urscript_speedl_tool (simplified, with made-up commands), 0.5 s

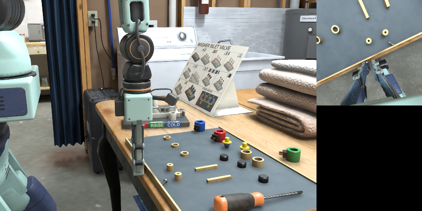R -51 331 706, -1 100 0, 15 0 -99, 18. Camera 1112, 0 25 97, 100 0 0

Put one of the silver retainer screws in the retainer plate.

speedl(in_tool([0.003, -0.004, -0.036, 0.00, 0.00, 0.00]), a=5)
rq_move(228)
